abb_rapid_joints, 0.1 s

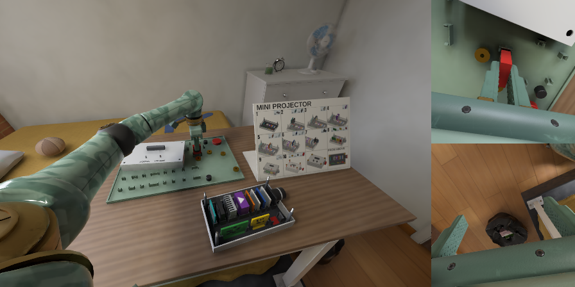R joints 65 85 -35 115 146 -136 47, 402 -442 981, 0 0 -100, -56 83 0, 110. L joints 83 50 -61 62 112 -118 5, 601 453 860, 0 0 -100, 67 74 0, 13. Torso joints 234. Base. Head 36 35. Camera 184 51 1284, 66 47 -58, 58 -81 0
T_ROB_R: MoveAbsJ [65.0,85.0,-35.3,115.1,146.1,-136.4,46.7], vmax, fine, tool0;
T_ROB_R: g_MoveTo 110.0;
T_ROB_L: MoveAbsJ [82.6,49.9,-60.5,61.5,111.8,-117.6,4.8], vmax, fine, tool0;
T_ROB_L: g_MoveTo 12.7;
Set_torso [233.6];
Set_base [0.0,0.0,0.0];
Set_head [35.5,35.4];

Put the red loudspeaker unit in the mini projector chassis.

T_ROB_R: MoveAbsJ [65.0,85.1,-35.3,115.1,146.0,-136.3,46.6], vmax, fine, tool0;
T_ROB_L: MoveAbsJ [87.3,50.9,-61.9,65.9,118.4,-124.8,13.0], vmax, fine, tool0;
T_ROB_L: g_MoveTo 0.4;
Set_base [0.0,0.1,0.0];
